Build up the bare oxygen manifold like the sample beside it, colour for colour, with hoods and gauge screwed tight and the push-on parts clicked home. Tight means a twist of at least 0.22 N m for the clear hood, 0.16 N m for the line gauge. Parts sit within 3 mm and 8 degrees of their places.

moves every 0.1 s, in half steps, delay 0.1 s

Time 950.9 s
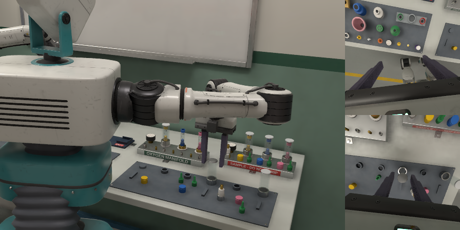C520 R538651541500600500591500459051e565573471 L398611556500600500600500491128e325557543

R501502502
hold
R500500500
R500500500500500500475
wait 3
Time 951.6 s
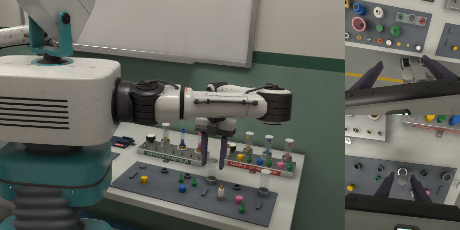C520 R539652541500600500591500459051e565573472 L398611556500600500600500491128e325557543

hold
hold
hold
hold
R497476504500500500494
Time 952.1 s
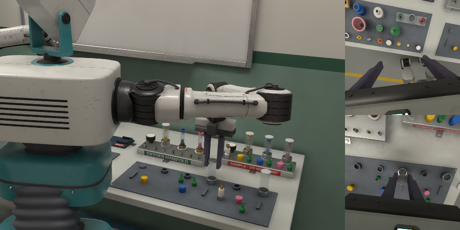C520 R539652541500600500591500459031e565573472 L398611556500600500600500491128e325557543

R495454512
R485448532
R477452554e494474559
R470456571e487464578
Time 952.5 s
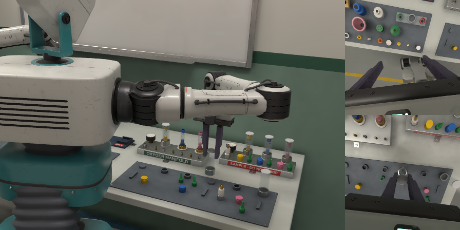C520 R536643546500600500591500459031e565571475 L398611556500600500600500491128e325557543

R468460579
R467460581
R465460582
R465460582
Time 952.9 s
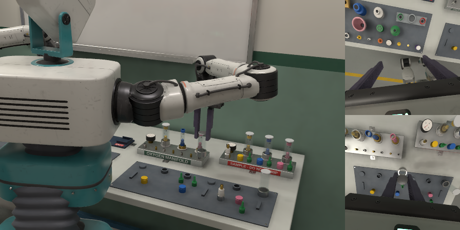C520 R529634563500600499591500459031e561564493 L398611556500600500600500491128e326557543

R464460580
R466460580
R467462581
R467464581
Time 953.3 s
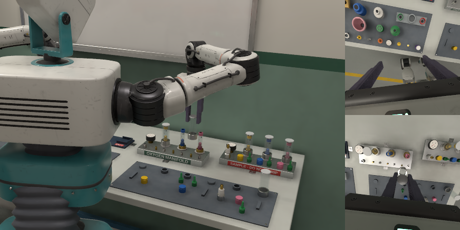C520 R520624584500600499591500459031e549557514 L398611556500600501600500491128e326557543

R468470576e442480562
R473488563
R480508546
R490540525
